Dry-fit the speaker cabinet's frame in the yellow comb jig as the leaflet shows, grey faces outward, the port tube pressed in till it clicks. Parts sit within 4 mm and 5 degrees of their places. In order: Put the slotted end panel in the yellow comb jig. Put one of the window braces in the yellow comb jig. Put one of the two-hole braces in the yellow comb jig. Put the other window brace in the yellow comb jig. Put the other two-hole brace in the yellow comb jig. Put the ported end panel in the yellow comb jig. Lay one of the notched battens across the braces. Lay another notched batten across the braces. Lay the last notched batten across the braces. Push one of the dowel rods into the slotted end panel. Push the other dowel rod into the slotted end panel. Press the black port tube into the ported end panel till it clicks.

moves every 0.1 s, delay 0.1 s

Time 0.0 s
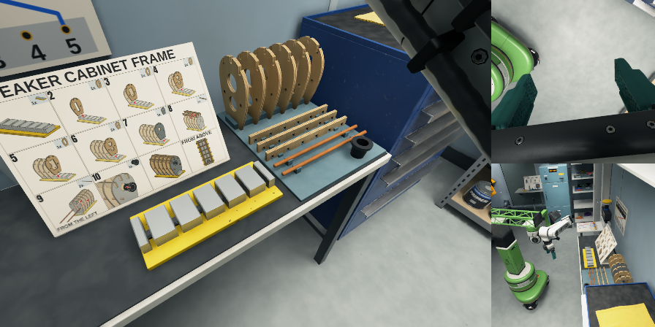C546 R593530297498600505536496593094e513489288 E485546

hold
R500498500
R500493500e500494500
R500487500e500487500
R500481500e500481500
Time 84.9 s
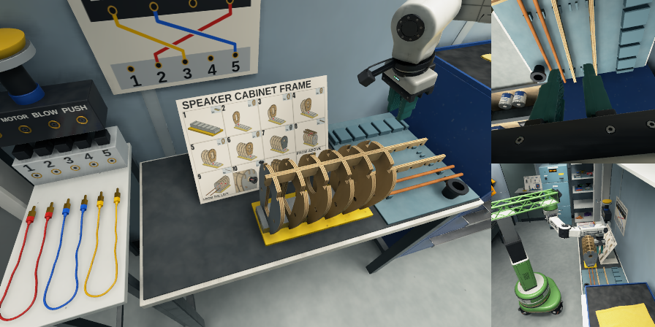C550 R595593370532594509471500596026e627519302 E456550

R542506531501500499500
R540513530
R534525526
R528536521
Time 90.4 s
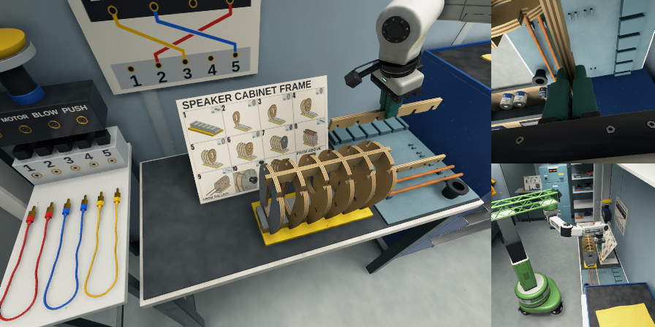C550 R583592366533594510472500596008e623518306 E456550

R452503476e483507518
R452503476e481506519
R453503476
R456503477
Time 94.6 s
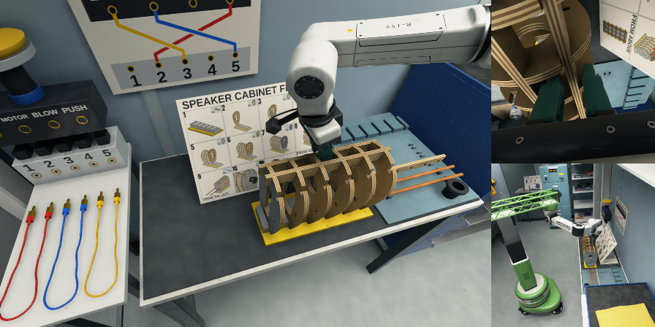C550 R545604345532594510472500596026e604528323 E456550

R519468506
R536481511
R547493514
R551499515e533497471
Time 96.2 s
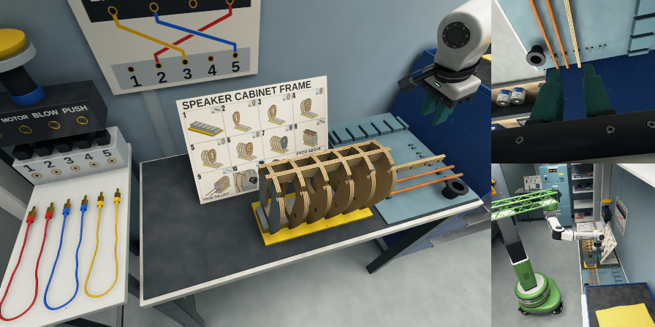C550 R617596368533594510472500596026e634521291 E456550

R520545507
R509551503501500500500
R502553501
R499553500
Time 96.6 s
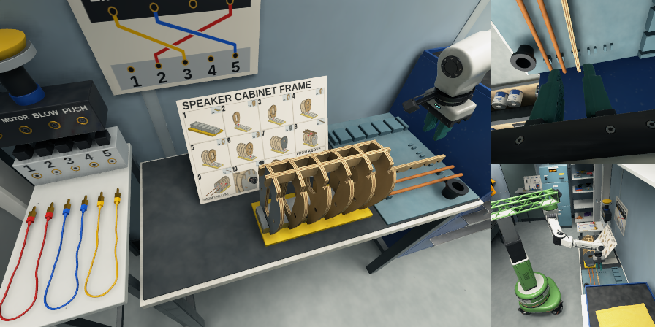C550 R627615372532594510472500596026e634533292 E456550

R497549499
R497544499
R499532499
R499520500
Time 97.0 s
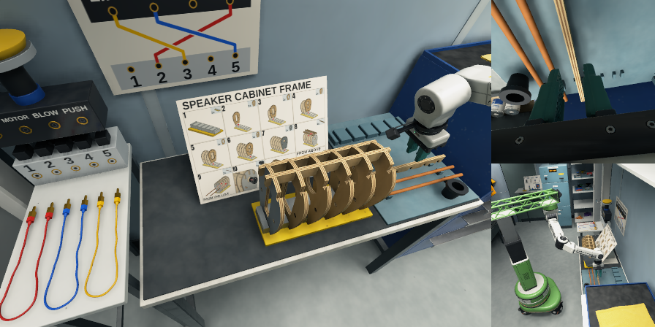C550 R627636371532594510472500596026e631546294 E456550

R499509500
hold
hold
R500503500
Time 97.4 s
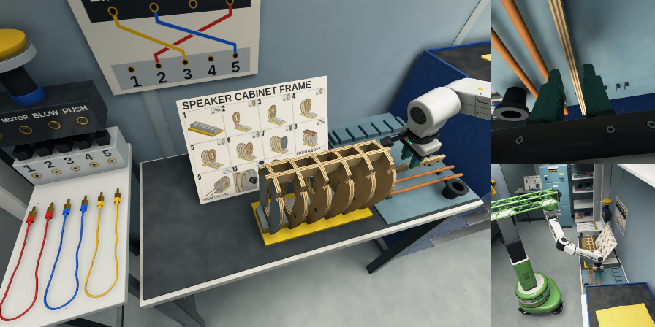C550 R627642372533594510472499596026e629549295 E456550

R500508500
R500513500
R500514500
R500512500
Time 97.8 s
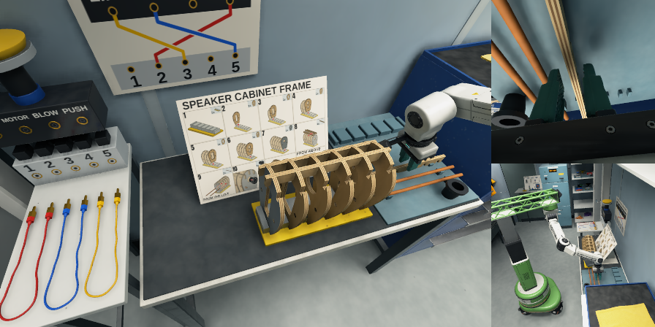C550 R627646372532594510472499596026e629551295 E456550

R500510500
hold
hold
hold
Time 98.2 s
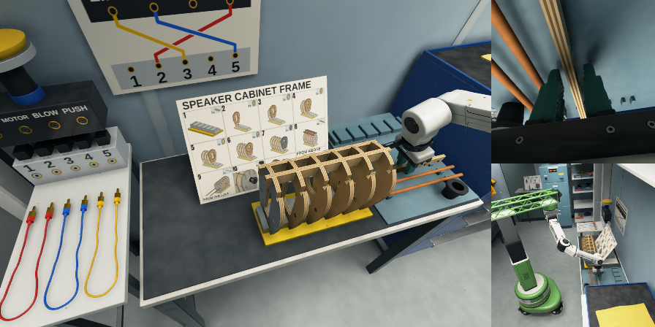C550 R627649372532594510472499596026e627553296 E456550

R500500500500500500474
hold
hold
hold
hold
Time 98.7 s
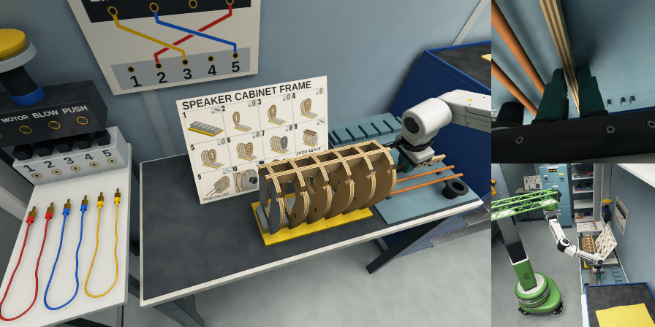C550 R627649372532594510472499596013e627553296 E456550

hold
hold
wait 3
R500493500e503499497
R500485500
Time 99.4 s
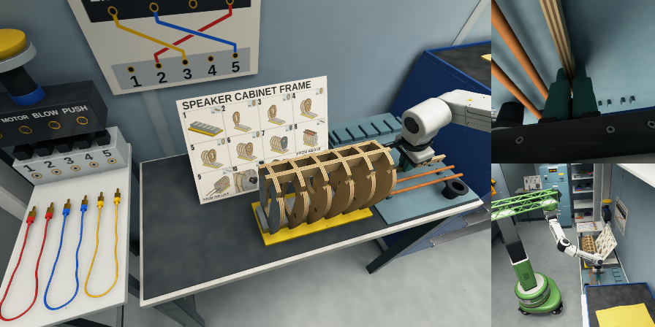C550 R627649372532594510472499596008e627553296 E456550

R500473499
R500463499
R501455498
R501450496
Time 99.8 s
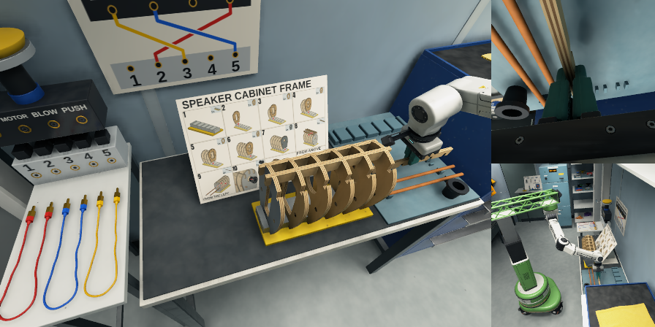C550 R627638371533594511472499596008e630547294 E456550

R502447495
R502446495e509471489
R501446495
R499447494
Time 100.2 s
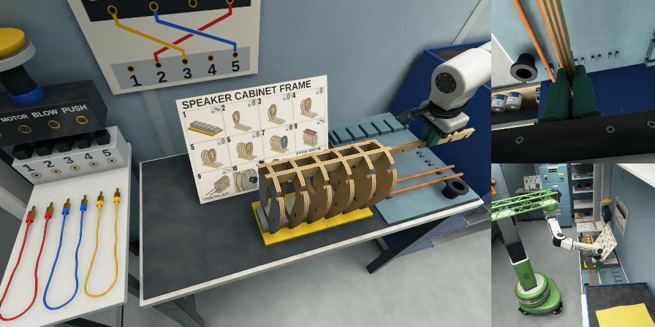C550 R627616369533594511472499596008e635534290 E456550

R491451490
R480457485
R468471480
R459484476
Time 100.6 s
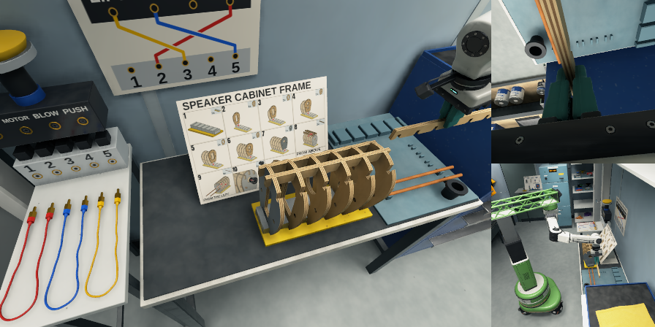C550 R623596365533594511472499596008e637521286 E456550

R454495475
R452501474e496500507
R452503474
R452503474
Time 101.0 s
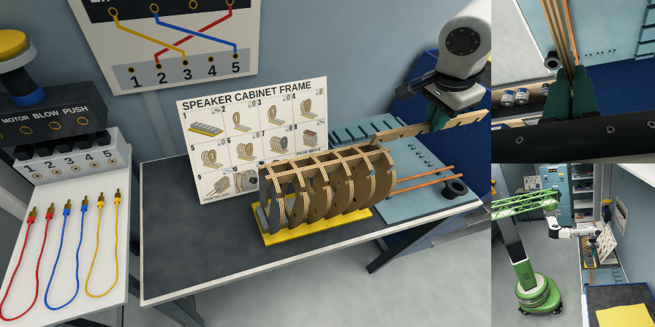C550 R605592354533594511472499596008e636516286 E456550

R452503475
R452504475
R453503474499500500500
R452503474
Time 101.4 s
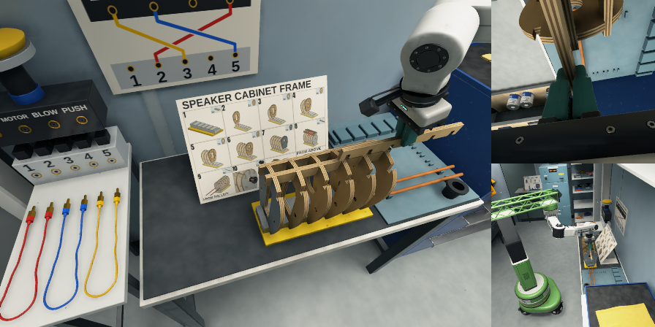C550 R584593343533594511472499596008e632516294 E456550

R452503474e478510531
R453503474
R456503476499500501500
R460502478
